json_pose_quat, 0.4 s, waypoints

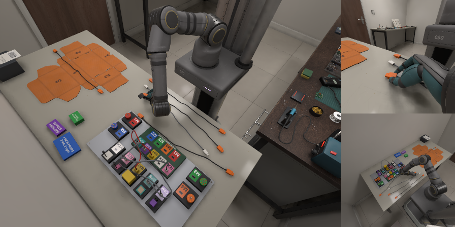R 367 -103 10, 15 -70 -70, -96 -26 6, 4, tips 16 27 104, 14 51 106, 6 36 60. Base. Camera 747 357 696, -45 -36 -82, -67 74 5
{"arm": {"position": [0.367, -0.103, 0.010], "rotation": [0.256, 0.738, -0.553, 0.290], "gripper": 0.004, "thumb": [0.016, 0.027, 0.104], "index": [0.014, 0.051, 0.106], "middle": [0.006, 0.036, 0.060]}, "base": [0.000, 0.000, 0.000]}

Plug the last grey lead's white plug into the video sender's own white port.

{"arm": {"position": [0.369, -0.103, 0.006], "rotation": [0.251, 0.738, -0.555, 0.290], "gripper": 0.000, "thumb": [0.016, 0.047, 0.097], "index": [0.017, 0.029, 0.096], "middle": [0.006, 0.036, 0.056]}}
